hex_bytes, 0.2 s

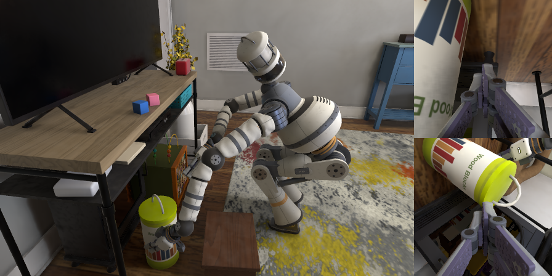R -94 680 1027, -61 51 -60, 4 -75 -66, 0. L -236 859 746, -66 72 22, -25 7 -97, 0. Camera 1046, 0 43 90, 100 0 0

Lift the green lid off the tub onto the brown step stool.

85675E877800800800FFF8928148A5800800800FD4
